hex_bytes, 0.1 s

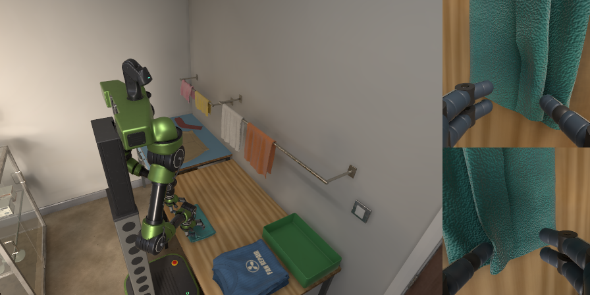R -112 1295 1077, 43 84 34, 74 -54 40, 50, tips 0 -34 146, 12 33 147, -12 33 147. L -230 1296 1256, 51 84 18, -74 54 -40, 50, tips 0 34 146, 12 -33 147, -12 -33 147. Base. Camera 1349, 1 54 84, 100 -3 0

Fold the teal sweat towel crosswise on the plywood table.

8048027FB8008008008FC8008008008008008008008008007FF7FB7FF800800800902800800800800800800800800800800800800
